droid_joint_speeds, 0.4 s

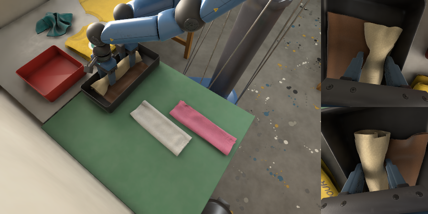R joints -14 5 93 2 -91 -15, 482 -108 837, 11 6 -99, -48 88 0, 48. L joints -29 40 40 -6 -75 -120, 598 -47 837, 11 6 -99, 49 -87 1, 48. Torso joints 747. Base. Camera 600 497 1503, -21 -42 -88, -91 42 1

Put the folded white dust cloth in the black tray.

[-0.01, 0.01, 0.17, 0.00, -0.19, 0.01, 0.46, 0.00, -0.08, 0.32, 0.01, -0.25, -0.03, 0.46, 0.000, 0.000, 0.000, 0.000]
